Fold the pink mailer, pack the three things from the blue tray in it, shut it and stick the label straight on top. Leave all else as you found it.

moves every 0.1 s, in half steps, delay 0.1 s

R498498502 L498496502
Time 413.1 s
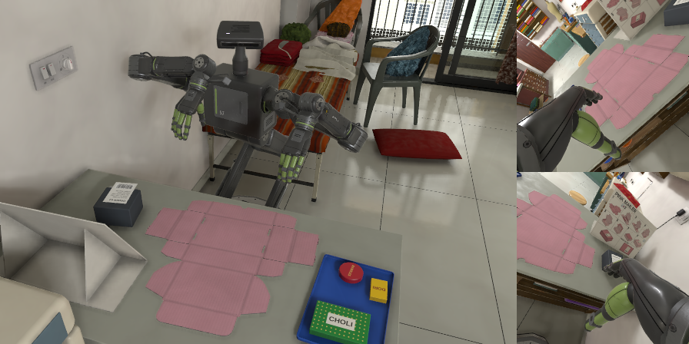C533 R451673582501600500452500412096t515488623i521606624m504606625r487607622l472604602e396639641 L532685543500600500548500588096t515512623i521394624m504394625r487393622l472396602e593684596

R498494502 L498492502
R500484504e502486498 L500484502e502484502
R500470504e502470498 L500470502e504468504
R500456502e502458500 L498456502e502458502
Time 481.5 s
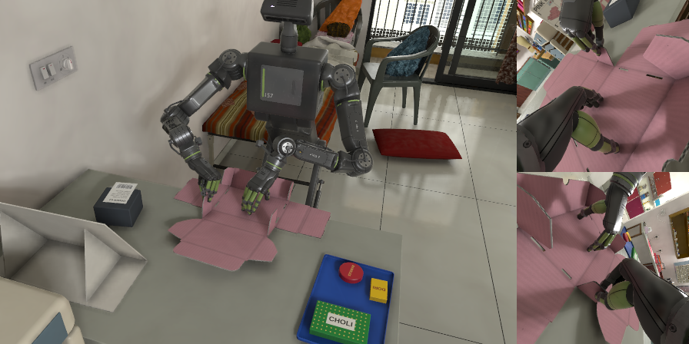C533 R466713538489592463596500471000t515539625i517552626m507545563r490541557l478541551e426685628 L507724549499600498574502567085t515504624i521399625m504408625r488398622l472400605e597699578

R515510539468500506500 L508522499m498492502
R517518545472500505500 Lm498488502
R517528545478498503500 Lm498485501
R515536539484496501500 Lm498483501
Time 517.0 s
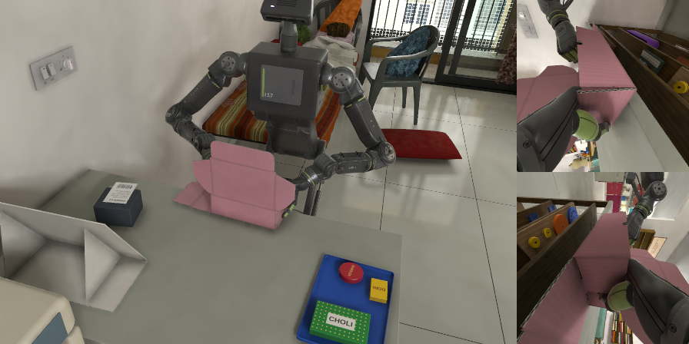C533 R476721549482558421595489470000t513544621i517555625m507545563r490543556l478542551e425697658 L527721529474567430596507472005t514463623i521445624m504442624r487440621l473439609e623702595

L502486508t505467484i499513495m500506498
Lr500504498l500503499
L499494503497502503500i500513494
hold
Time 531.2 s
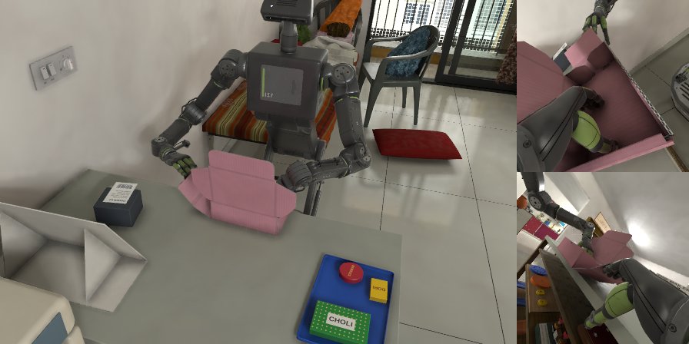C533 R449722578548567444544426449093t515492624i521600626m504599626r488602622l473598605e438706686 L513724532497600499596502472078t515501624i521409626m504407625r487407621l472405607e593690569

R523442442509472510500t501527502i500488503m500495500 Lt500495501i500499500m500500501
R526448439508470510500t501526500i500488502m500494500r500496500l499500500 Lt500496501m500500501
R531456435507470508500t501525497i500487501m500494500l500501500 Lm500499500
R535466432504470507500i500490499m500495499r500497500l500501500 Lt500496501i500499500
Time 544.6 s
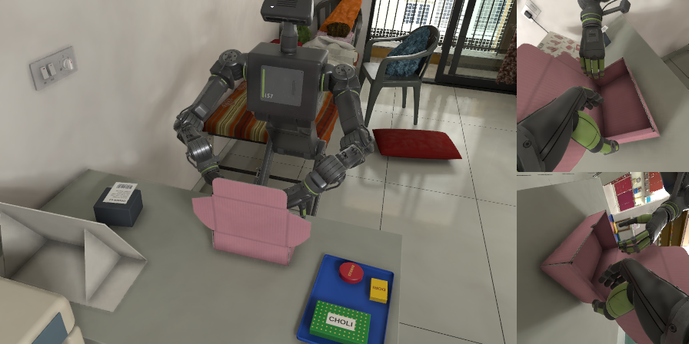C533 R480709508485587452594497465036t515522624i521573625m504573625r487573622l472575610e443681608 L529700498496600500600504498083t515502624i521404625m504404625r487404621l472403606e588669557

R483458518533520485500t500492500i500507500m500507500r500507500l500507499 L575486499501460502500t500503500i500497500m500497500r500497500l500498499e578518521
R459468536525538481500i500506500 L571484500501462502500e567518524
R438474550520550479500t500492500i500508500m501508500r500508500l501508500 L571486500500460500500t500502500i500498500m501497500r500497500l500498499
R433476553518554477500t500494500i500506500m501506500r500506500l501504501 L569488505500458500500
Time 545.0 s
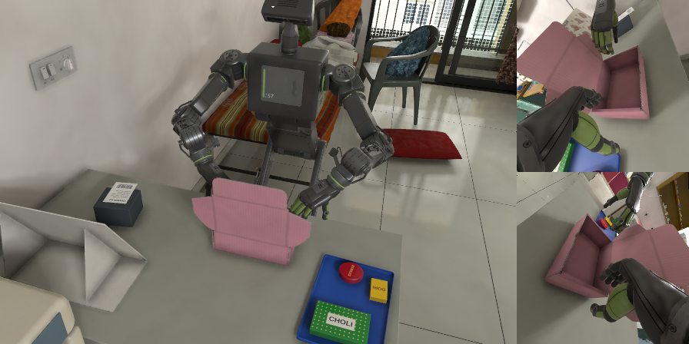C533 R475701514490597476584495446052t515514624i521580626m504580626r487580622l472583609e442674605 L546697497495600499596506527090t515505624i521400625m503401625r487401621l473402606e606673562

R434476555518556477500t500492500i500508500m500508500r500508500l500507499 L571492511500458500500t500502500i500499500m500498500r500498500l499497499
R437480558518558479500t500493500i500506500m500506500r500506500l500505499 L569496519500456500500
R441486564513558481500t500492500i500508500m500508500r500508500l500508497 L566500527500454500500
R445496571508560487500t500494500 L561504533500454500500
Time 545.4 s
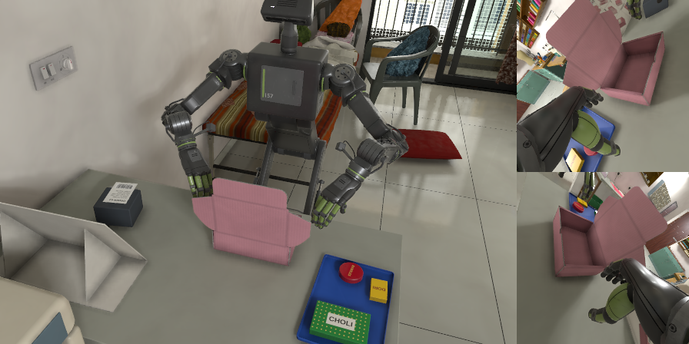C533 R461697527498600491552493415070t515505624i521589626m504589626r487589622l472592608e430677616 L562696499495600497581506558094t515508624i521399625m504399625r487398622l472400604e621676570

R450506579506562492500t500493500i500507500m500507500r500507500l500505498 L558506536500456500500
R456512584504562494500 L556506536501456502500
R459514587503562497500t500493500i500506500m500507500r500507500l499507497 L556508536501456502500
R459516587501562497500i500504500l500505498 L556508536502454499500
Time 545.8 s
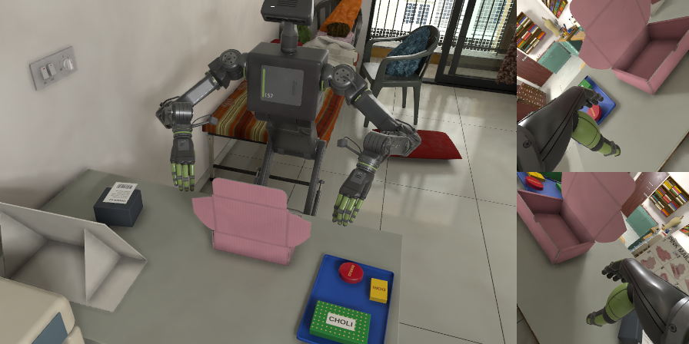C533 R450699544500600494507494400086t515497624i521598626m504597626r487597622l472597606e421682633 L575698507496600495557506582094t515508624i521399625m504399625r487398622l472399604e636677581

R466514570500550500500 L545504529502464499500
R483508537502526499500 L522500516500482500500
hold
hold
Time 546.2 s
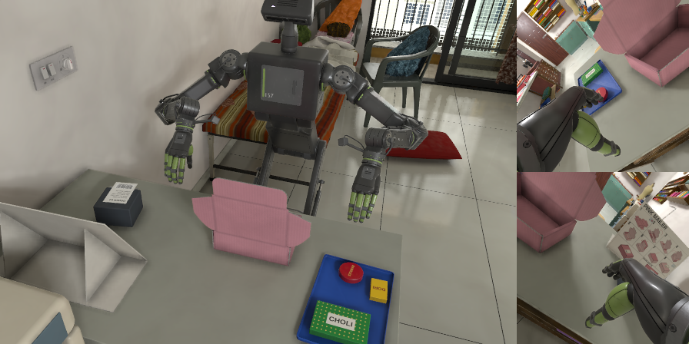C533 R444701556499600494478494403094t515492624i521601626m504601626r487601622l473599605e418685645 L583699512497600495539506592094t515508624i521399625m504399625r487398622l472399604e644675589

hold
hold
hold
R497498505 L499496504
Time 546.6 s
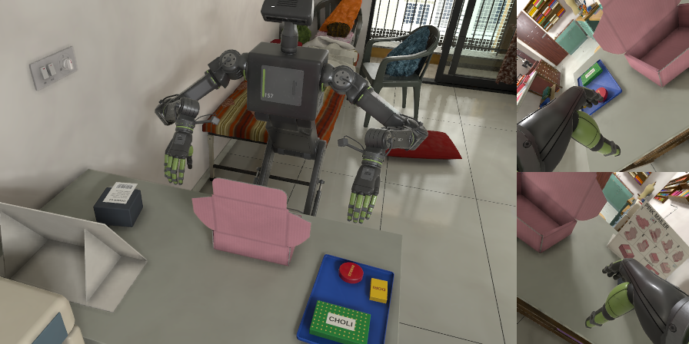C533 R445701556499600494478494403094t515492624i521601626m504601626r487602622l473599605e418685644 L582699511497600495539506592094t515508624i521399625m504399625r487398622l472399604e644675589

hold
hold
hold
B502502499
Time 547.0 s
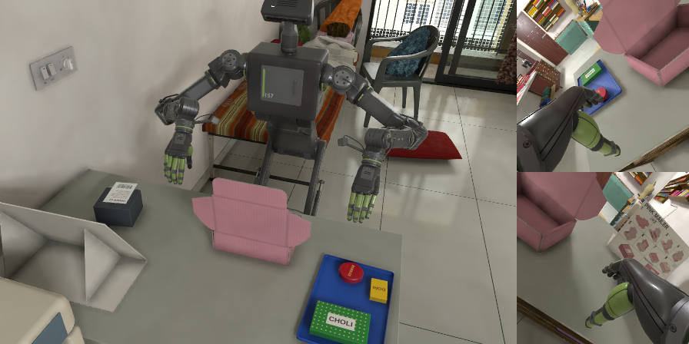C533 R444701556499600494478494403094t515492624i521601626m504601626r487602622l473599605e417685645 L582699511497600495539506592094t515508624i521399625m504399625r487398622l472399604e644675589

B510509496
B521518492
L504504494 B532527489
B539534486
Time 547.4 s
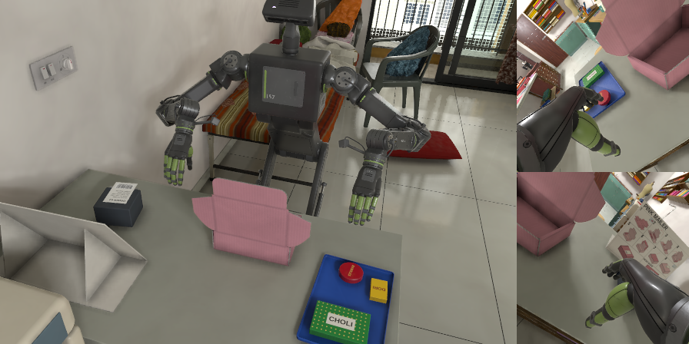C533 R445700552499600494477494403094t515492624i521601626m504601626r487602622l473599605e420685641 L582698505497600494540506591094t515508624i521399625m504399625r487398622l472399604e645675582

B543537485
B542536485
B537532486
B529525489
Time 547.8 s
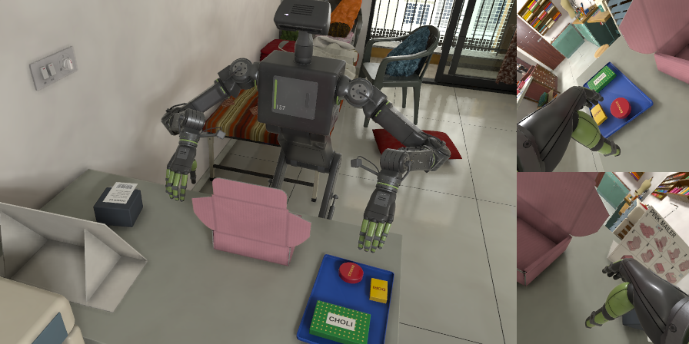C533 R450701531499600495472494404094t515492624i521601626m504601626r487602622l473599605e428685624 L586700478497600496544505589094t515508624i521399625m504399625r487398622l472399604e651675556

B518516493
B507506497
hold
hold
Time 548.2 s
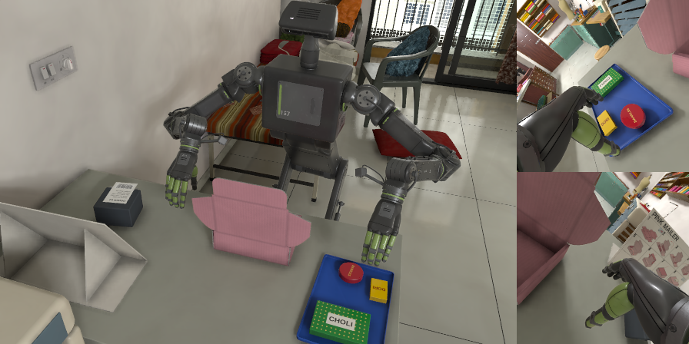C533 R451701525498600495471494405094t515492624i521601626m504601626r487602622l473599605e431685616 L586699469497600496546506589094t515508624i521399625m504399625r487398622l472399604e653674542

hold
hold
hold
hold
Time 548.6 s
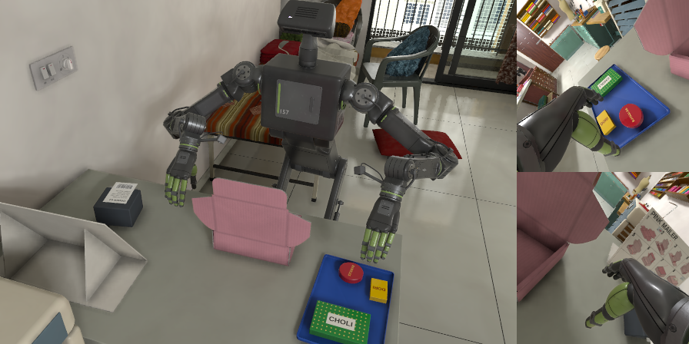C533 R451701526499600494471494405094t515492624i521601626m504601626r487602622l473599605e431685616 L585699470497600495546506589094t515508624i521399625m504399625r487398622l472399604e652675543

hold
hold
hold
hold
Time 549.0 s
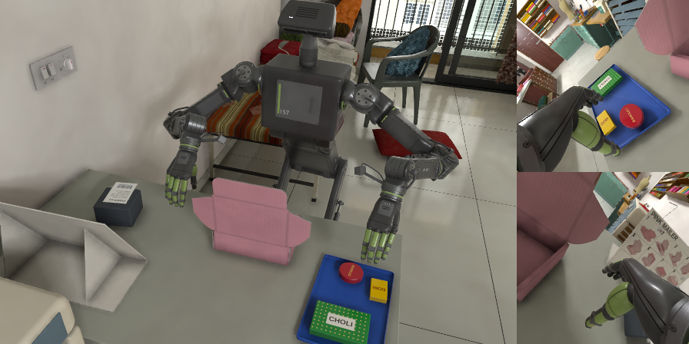C533 R451701526499600494471494405094t515492624i521601626m504601626r487602622l473599605e431685616 L585699470497600495546506589094t515508624i521399625m504399625r487398622l472399604e653675542

Lt500503500i500495499m500498500
Lt499513495i500485493m500490496r500494498l500498499
Lt499521490i500481489m500484492r500486494l499491494
Lt502523485i500475483m500477486r500476487l499485489
Lt500516488i500485489m500484490r501482489l498480483
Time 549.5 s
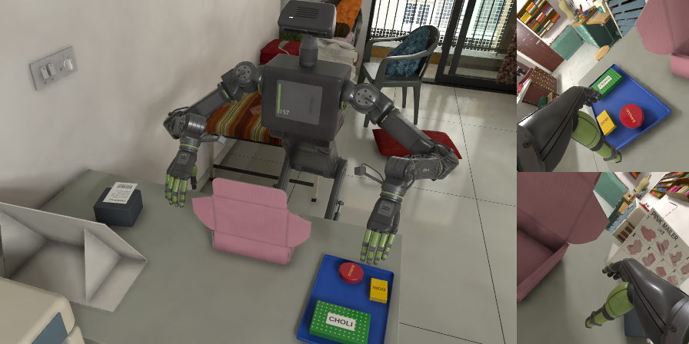C533 R451701526499600494471494405094t515492624i521601626m504601626r487602622l473599605e431685616 L585699470497600495546506589096t514524617i521382617m504386619r487388618l471395602e653675542

Lt500508492i500492493m500488492r501490493l499485486
Lt500503496m500494496r500493494
Ll499496495
L496498495t500496503i500505504m500504503r500502502l500499499
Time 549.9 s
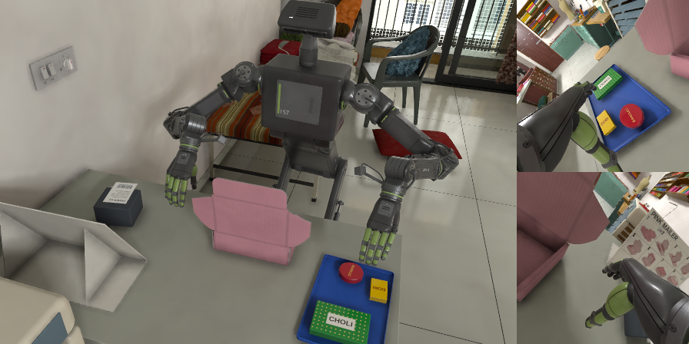C533 R451701526499600494471494405094t515492624i521601626m504601626r487602622l473599605e432685616 L585699470497600495546506589096t515536607i521370607m504370609r488371606l471379589e653675542

L474506459500496500500t500495504
L452514421500492500500t500492507i500506505m500505505r500505504l501505505
L440518404499490498500t500496504i500505504m500505504r500505504
L438516403499488498500t500494505i500510508m500510508r500510508
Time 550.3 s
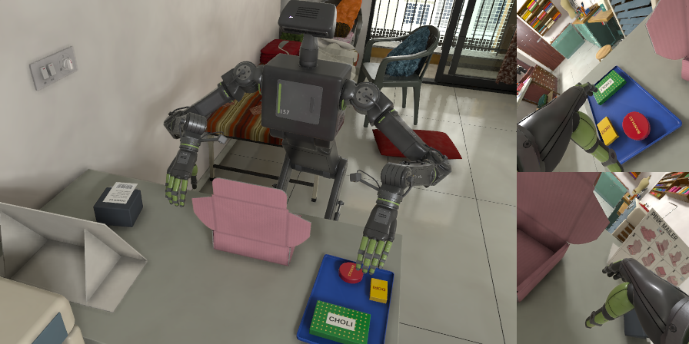C533 R451701526498600494471494405094t515492624i521601626m504601626r487602622l473599605e432685616 L580701461497600496543505590096t515531611i521376612m504375613r488375609l471380589e643679536

L438514404497488499500t500491505i500505504m500506504r500505504l500504504
L440514404497490499500t500492505i500510506m500509506r500509506l500509507
L446514408497490499500t500493504i500507504l500506505
L449514413497490499500t500495503m500505503r500506503l500505503
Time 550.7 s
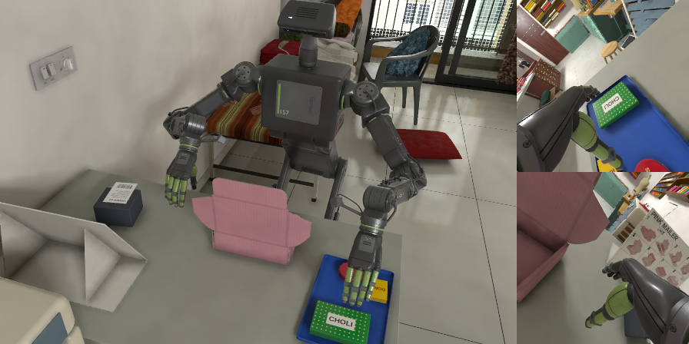C533 R451701526499600494471494405094t515492624i521601626m504601626r487602622l473599605e431685616 L567705439498600496536504593096t515522617i521384618m504384619r488383616l472387596e620679523

L465508441497492499500t500495503i500503502r500504502l500503502
L486502478t500501499i500503501m500503501
L501498497t500502499i500502501m500503502
Lt500496501i500502501m500501500
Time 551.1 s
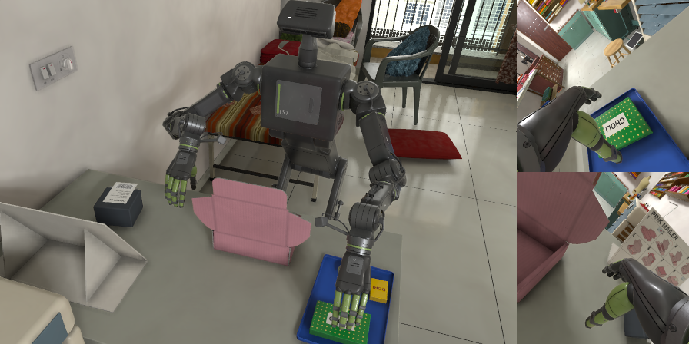C533 R451701526499600494471494405094t515492624i521601626m504601626r487602622l473599605e431685616 L559708426499600496531504595096t515517620i521391622m504390623r488390620l472393600e604673517

Lt500499500i500499500m500501500
Lt500496501i500502500m500501500
Lt500501500i500501500m500500501
L500498500t500498501i500502501m500499500
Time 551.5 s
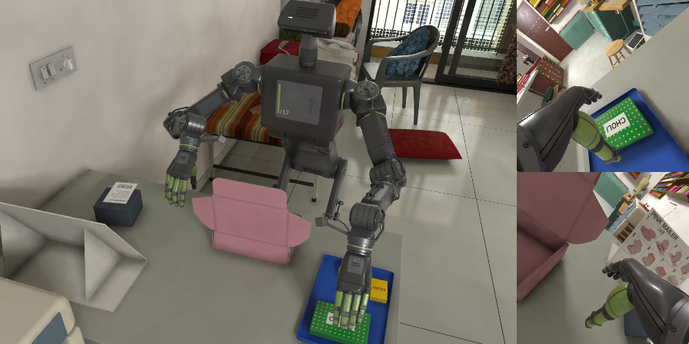C533 R451701526499600494471494405094t515492624i521601626m504601626r487602622l473599605e431685616 L559708426499600495531505595096t515515621i521392623m504391623r488390620l472393600e604673517

L500498500t500492502i500504502m500501500
Lt500501500i500499500m500501500
Lt500503499
Lt500504499
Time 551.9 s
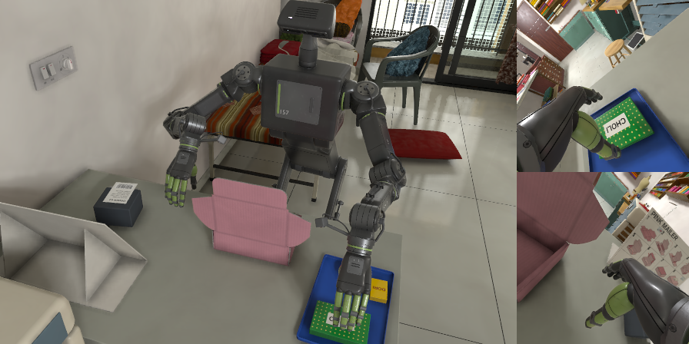C533 R451701526499600494471494405094t515492624i521601626m504601626r487602622l473599605e431685616 L559708426499600495531505595096t515513622i521394624m504392624r488390620l472393600e604673517

L501504502
L500528504
L500552504
L500558504498500501500
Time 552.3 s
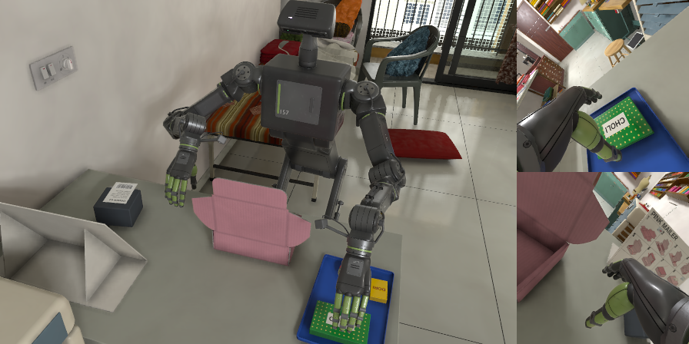C533 R451701526499600494471494405094t515492624i521601626m504601626r487602622l473599605e431685616 L559711426499600495531505595096t515515621i521392623m504392624r488390620l472393600e604674517

L502550504
L501536502
L501524502
L501510502
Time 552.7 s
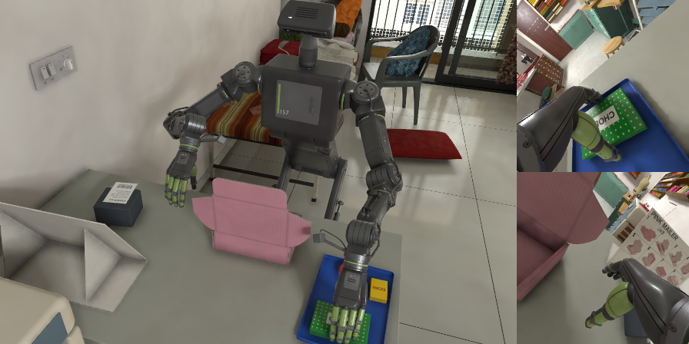C533 R451701526499600494471494405094t515492624i521601626m504601626r487602622l473599605e431685616 L559723426498600495531506595096t515515621i521392623m504392624r488390620l472393600e603679519

hold
L501498502
Lt500493503i500507503m500507502r500508502l500506504
Lt500490503i500512503m500511502r500511502l500509505
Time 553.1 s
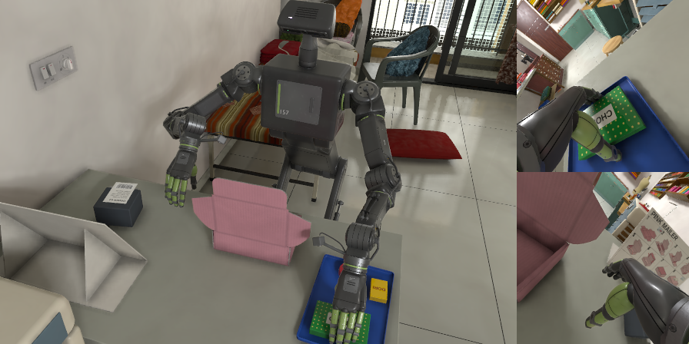C533 R451701526499600494471494405094t515492624i521601626m504601626r487602622l473599605e431685616 L559724426498600495531506595096t515514622i521392623m504392624r488390620l472394601e603679519

Lt500490502i500511502m500510501r500510501
Lt500497500i500499499m500506500r500507500
Lt500496501i500499500m500498500r500502500
Lt500490503i500502500m500498500
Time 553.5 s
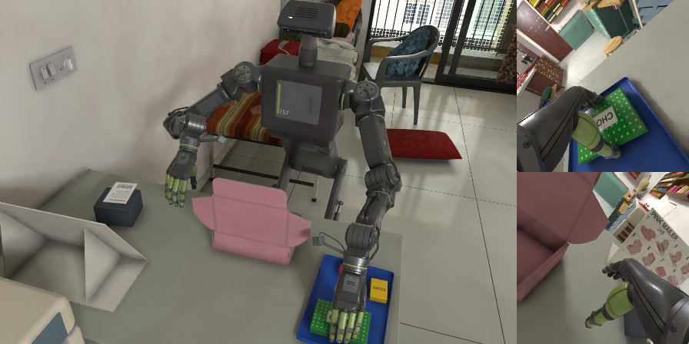C533 R451701526499600494471494405094t515492624i521601626m504601626r487602622l473599605e431685616 L558724426498600494531506595096t515511623i521399626m504402625r488402621l472402605e603679519

Lt500485503i500505501m500500501r500502500
Lt499487503m500503500
Lt499483504i500509502m500508500r500503501l500504502
Li500510502r500504501
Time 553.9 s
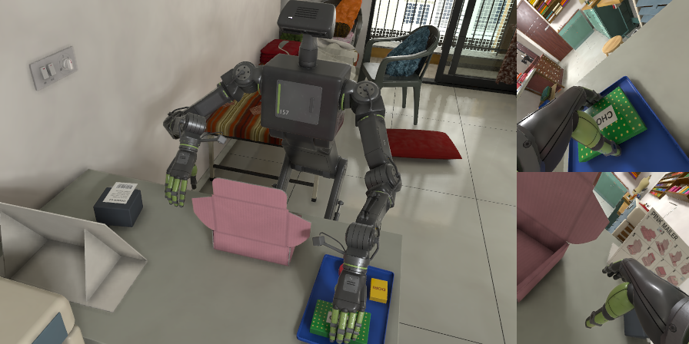C533 R451701526499600494471494405094t515492624i521601626m504601626r487602622l473599605e431685616 L559724426498600495531506595095t516509624i521399625m504400625r488400621l472403606e603679519

L501498502t499484503i500509501
Li500508501m500506500r500503501
hold
hold
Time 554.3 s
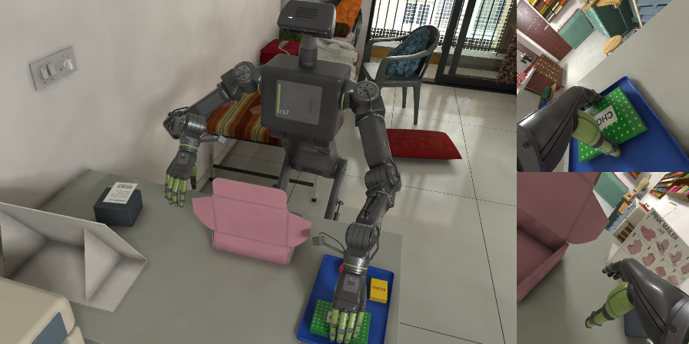C533 R451701526499600494471494405094t515492624i521601626m504601626r487602622l473599605e431685616 L559724426499600495531505595094t516509624i521400625m504401625r488400622l472406607e602678519

L500462506
L504430516
L510430546
L515452578e573520524
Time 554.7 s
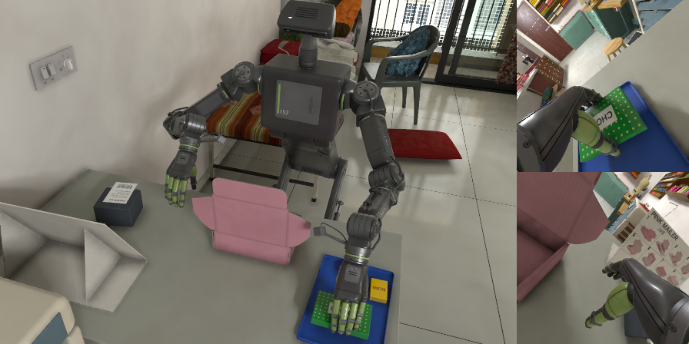C533 R451701525499600494471494405094t515492624i521601626m504601626r487602622l473599605e431685616 L559715429498600494531506595094t515509624i521400625m504400625r488400622l472406607e605678519

L520466600
L524472616501498502500
L525476622503498501500
L524474624
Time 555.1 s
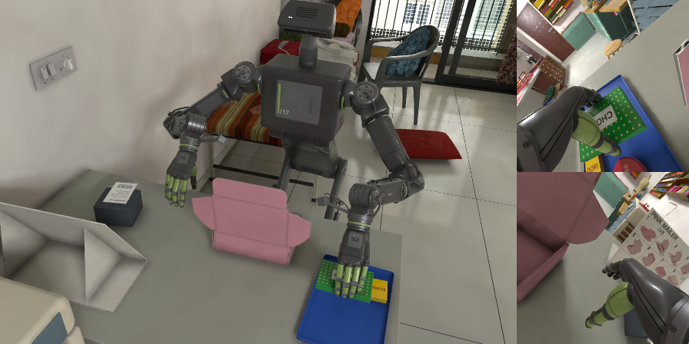C533 R451701526499600494471494405094t515492624i521601626m504601626r487602622l473599605e431685616 L565707455498600494530507595094t515509624i521400625m504400625r488400622l472406607e627684529

L519474624
L516476626503498501500
L494478622
L463480615
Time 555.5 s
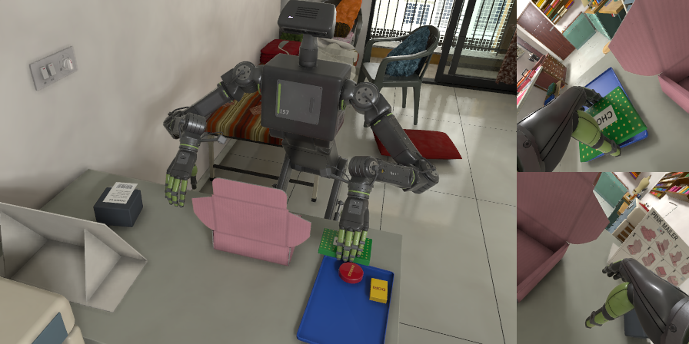C533 R451701526499600494471494405094t515492624i521601626m504601626r487602622l473599605e431685616 L567702481498600494529507596094t515509624i521400625m504400625r488400622l472406607e639686538

L431484598502500499500
L403492573t498484503m501507500r500502500
L385494552e384526460
L380496539e376516463
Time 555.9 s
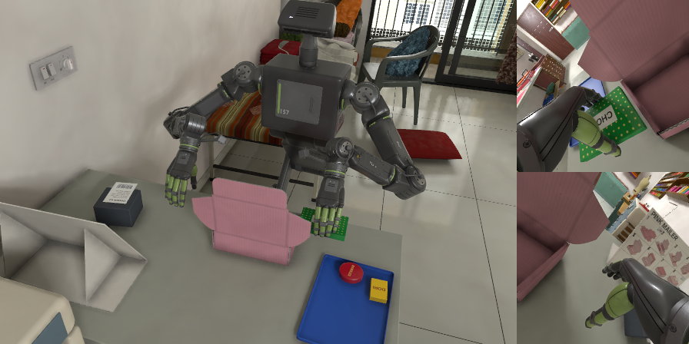C533 R451701526499600494471494405094t515492624i521601626m504601626r487602622l473599605e432685616 L551700497498600494529506596094t515509624i521400625m504400625r488400622l472406607e628690535

L376498535e372510473
L378498534e375504485
L384502529e385500494
L393512519e401498502
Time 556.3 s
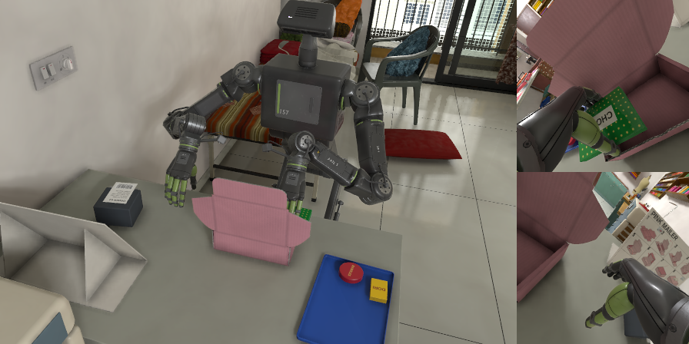C533 R451701526499600494471494405094t515492624i521601626m504601626r487602622l473599605e431685616 L524700504499600495529505596094t515509624i521400625m504400625r488400621l472406607e601693529

L414532508e436494503
L443552498e474494500
L473570492e502508506
L494580496e518524516
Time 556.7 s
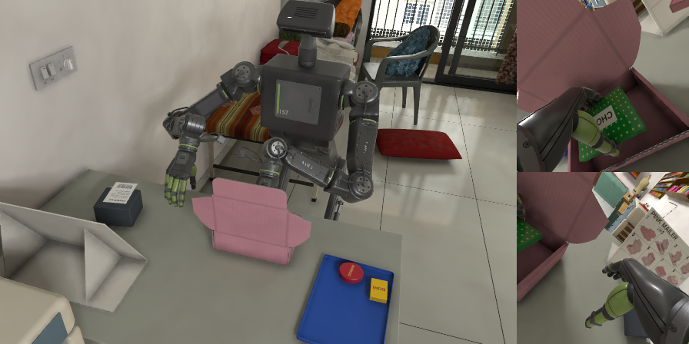C533 R451701526499600494471494405094t515492624i521601626m504601626r487602622l473599605e431685616 L506711505499600495529505596094t514509624i521400625m504400625r488400621l472406607e586693529

L504572500e519526520
L505550502t500484503m499507500r500504501e514518514
L503526501
L502508499
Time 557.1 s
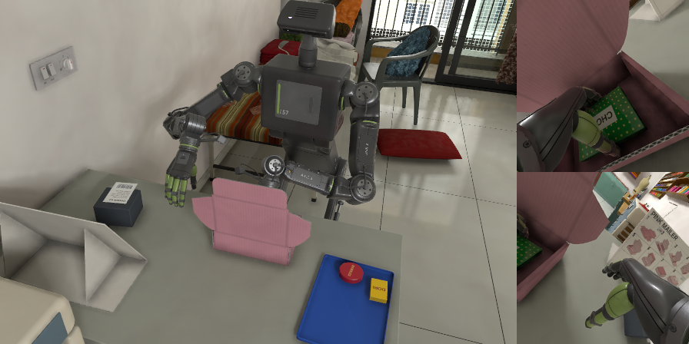C533 R451701526499600494471494405094t515492624i521601626m504601626r487602622l473599605e431685616 L506723505498600495529505596094t515509624i521400625m504400625r488400622l472406607e589696532

hold
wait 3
L504498500
hold
L504498500
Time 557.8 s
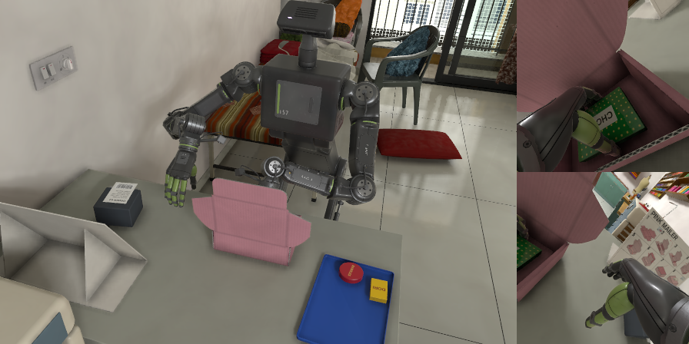C533 R451701526499600494471494405094t515492624i521601626m504601626r487602622l473599605e431685616 L507724505498600495529505596094t515509624i521400625m503401625r487400622l472406607e589697532

hold
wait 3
Lt500485503i500507501r501502500
L503500501t500493502i500503501m500503501r500501500
Lt500501500i500499500m500499500r499500500
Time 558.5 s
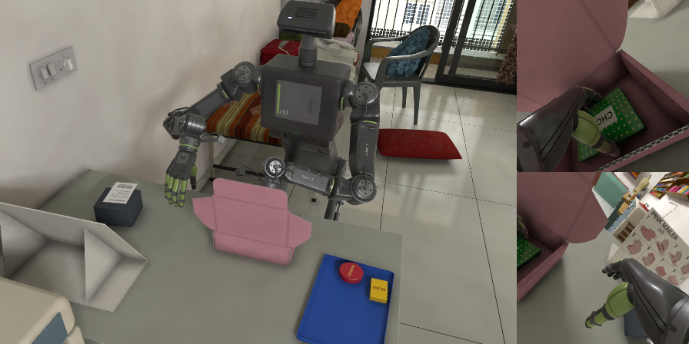C533 R451701526499600494471494405094t515492624i521601626m504601626r487602622l473599605e431685616 L507724505498600495529505596094t515509624i521400625m503401625r488400622l472406607e590697532

Lt500502499i500498500m500498500r500498500l500498499
Lt500502499m500496500r500497500l500497499
Li500498500r500496500l500496498
Li500498500l500498499
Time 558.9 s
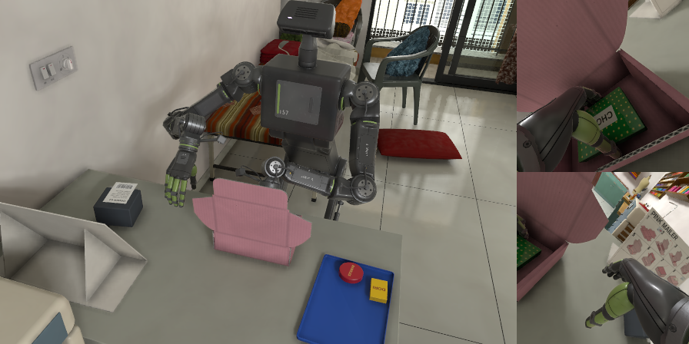C533 R451701526499600494471494405094t515492624i521601626m504601626r487602622l473599605e431685616 L507724505498600495529505596096t515513623i521397625m503398625r487398622l472404607e590697532

hold
hold
L501476502
L502442504
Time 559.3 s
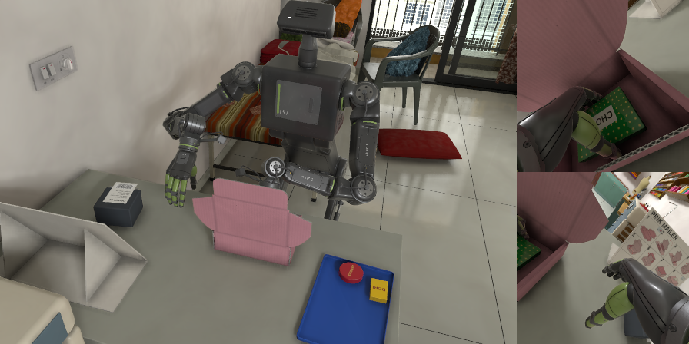C533 R451701526499600494471494405094t515492624i521601626m504601626r487602622l473599605e431685616 L507724505498600495529505596096t515513622i521395625m503396625r487395622l473405607e590697532

L506416504t500499501i500499500m500499500l499493497
L512406504l500493497
L542418502t500498501i500499500m501499500l500493496e513470475
L585444497i500499500l500496498
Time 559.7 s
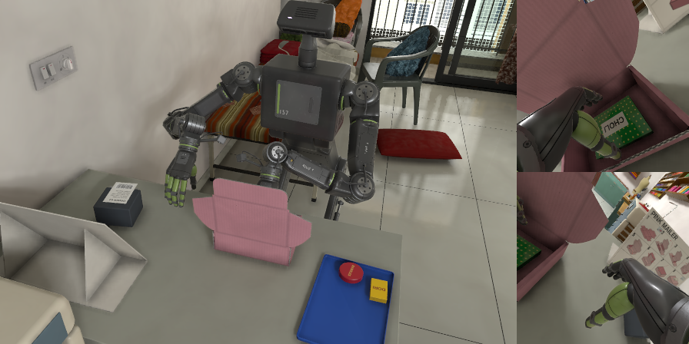C533 R451701526499600494471494405094t515492624i521601626m504601626r487602622l473599605e431685616 L508708505498600495529505596096t515512623i521396625m503395625r487395622l472400605e587692529

L616470486500508500500
L624486481500520500500i500501500
L623494477500532500500
L621498473502538499500
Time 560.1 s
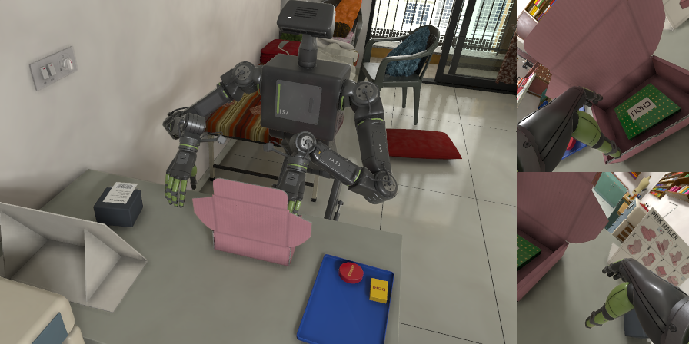C533 R451701526499600494471494405094t515492624i521601626m504601626r487602622l473599605e431685616 L533700502497600495539506592096t515511623i521398625m504395625r487395622l472396603e616689528

L622500471502542499500t500498501i500499500m500501500
L620500470500544500500t500493502i500501500m500503500r500502500l500502501e655430554
L610504463500548500500t500497501i500498500m500501500
L600508449502552499500m500501500l500499499
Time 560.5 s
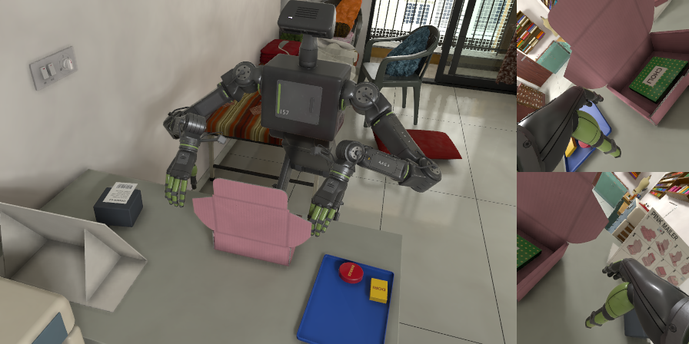C533 R451701526499600494471494405094t515492624i521601626m504601626r487602622l473599605e431685616 L556700496496600496563506577096t515509624i521400626m504396625r487396622l472397603e643680536

L576512438500552500500t500499500i500499500r500504500l500502501
L550518427498552501500t500494501i500503501m500502500r500506500l500504503
L529524423500554500500t500497500i500501500m500505500
L514528420499554498500t500498499r500504500l500504502
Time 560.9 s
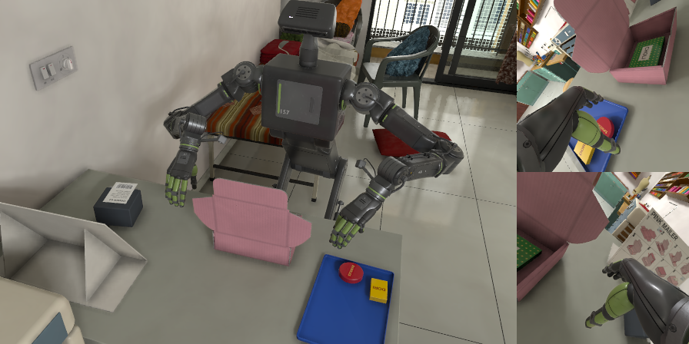C533 R451701526499600494471494405094t515492624i521601626m504601626r487602622l473599605e432685616 L573703483495600497588506547091t515505625i521400626m504397625r487401622l472399604e654670541

L507520443497540499500t500499499m500505500l500502501
L502508478t500498500m500504500
L502498499499504498500t500499500
Lt500499500i500493498m499500500
